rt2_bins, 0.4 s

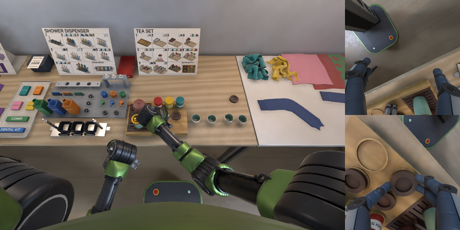R 470 61 859, 0 0 -100, -74 67 0, 48, tips 0 -32 144, 12 34 146, -12 33 146. L 282 230 917, 0 0 -100, 58 82 -1, 126, tips 0 75 145, 12 -74 146, -12 -74 146. Base. Head 0 62. Camera 96 1 1694, 47 0 -88, 0 -100 0

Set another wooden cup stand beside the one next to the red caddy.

0 128 128 127 128 128 128 188 128 126 129 128 130 129 128 130 129 128 128 128 128 128 128 0 128 128 128 128 128 128 128 128 128 128 128 128 128 128
